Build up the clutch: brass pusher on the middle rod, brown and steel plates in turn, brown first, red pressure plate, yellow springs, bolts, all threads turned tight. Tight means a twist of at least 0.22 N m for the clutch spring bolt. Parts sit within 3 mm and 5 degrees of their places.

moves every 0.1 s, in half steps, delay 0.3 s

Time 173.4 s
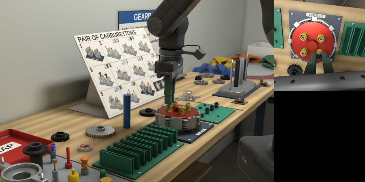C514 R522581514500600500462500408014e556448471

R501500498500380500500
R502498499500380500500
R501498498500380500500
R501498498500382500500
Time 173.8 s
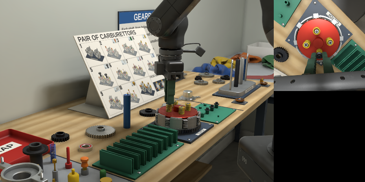C514 R521581514500600500530500405014e556448471

R501500498500382500500
R502500499500380500500
R502498499500380500500
R499498498500380500500
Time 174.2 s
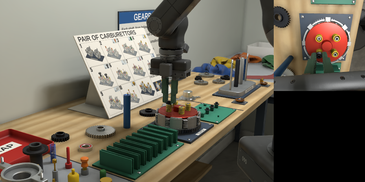C514 R521581514500600500593500463014e556448471

R499498498500380500500
R501500498500382500500
R502500499500382500500
R502498499500380500500
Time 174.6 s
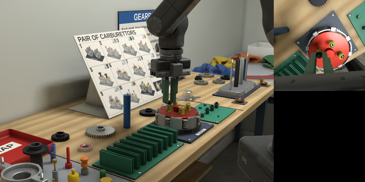C514 R521581514500600500586500550014e556448471

R501498498500380500500
R501498498500380500500
R501500498500380500500
R501500498500382500500
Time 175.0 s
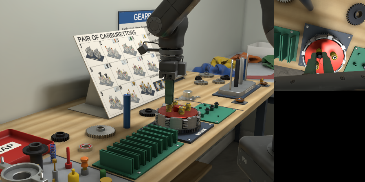C514 R521581514500600500515500599014e556448471

R501500498500382500500
R502498499500380500500
R500498500501388502486
R499498498501430502500
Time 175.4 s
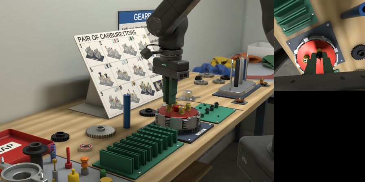C514 R521581514500600500432500574014e556448471

hold
R501500498500496500500
hold
hold
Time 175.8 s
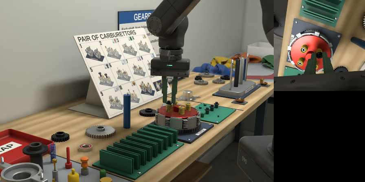C514 R521581514500600500402500518014e556448471

R504500499500508500500
R504500499500550500500
R504500499500596500500
R504500499499616498500
R504500499499620498500
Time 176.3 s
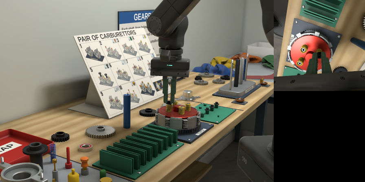C514 R521581514500600500402500518008e556448471

R504500499500620500500
R504500499500622500500
R504500499499622498500
R503500497499620498500
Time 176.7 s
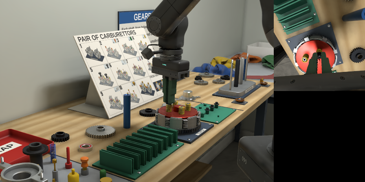C514 R521581514500600500444500583008e556448471

R503500497500620500500
R503500497500620500500
R503500497500622500500
R503500497500622500500
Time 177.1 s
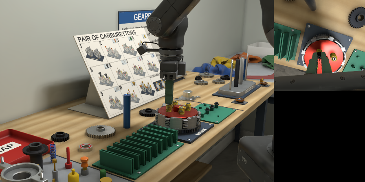C514 R521581514500600500530500595008e556448471

R503500497498620501500
R503500497498620501500
R503500497500620500500
R503500497500620500500
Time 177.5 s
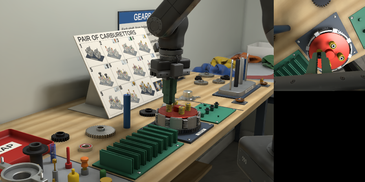C514 R521581514500600501593500536008e556447471

R503500497500622500500
R503500497498622501500
R503500497498620501500
R503500497500620500500
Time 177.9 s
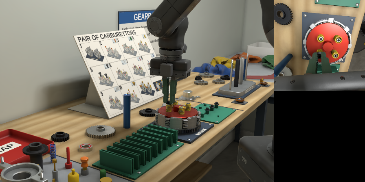C514 R521581514500600501592500460008e556447471

R501500498499620498500
R501500498500612500500
R501500498500572500500
R501500498500526500500
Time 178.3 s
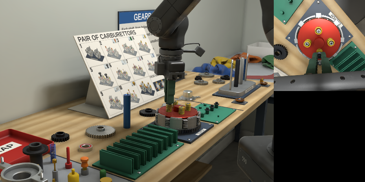C514 R521581514500600500515500401008e556447471

hold
hold
R501500498500500500510
R501500498500500500505
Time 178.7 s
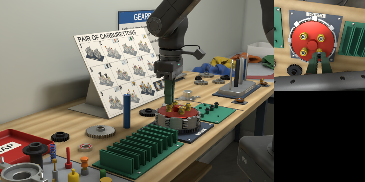C514 R521581514500600500461500408008e556448471

hold
hold
R502498499500474500500
R502498499500426500500
R502498499500392500500
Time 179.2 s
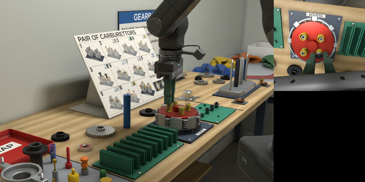C514 R521581514500600500461500408018e556448471

R501498498500382500500
R501498498500380500500
R501500498500380500500
R500500500500380500500
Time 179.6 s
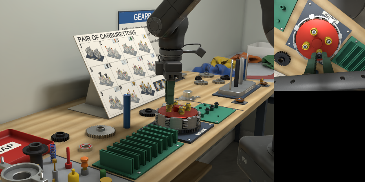C514 R521581514500600500519500402013e556448471

R500500500500380500500
R501498498500382500500
R501498498500382500500
R501498498500380500500
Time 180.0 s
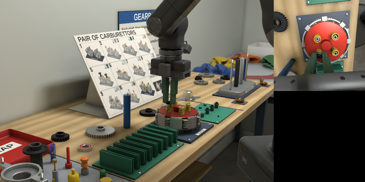C514 R521581514500600500589500454013e555448471

R501500498500380500500
R501500498500380500500
R502498499500380500500
R502498499500382500500
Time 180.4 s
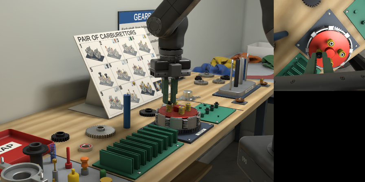C514 R521581514500600500592500540013e556448471

R501498498500382500500
R499500498500380500500
R499500498500380500500
R502498499500380500500
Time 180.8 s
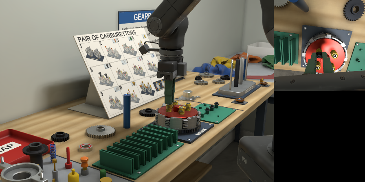C514 R521581514500600500526500597013e556448471

R501498498500380500500
R501498498501382502500
R501500498501382502500
R502500499500408500486
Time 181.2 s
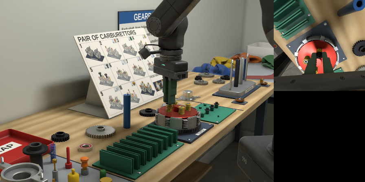C514 R521581514500600500440500580013e555448471

R502500499502454499500
hold
R501498498
hold
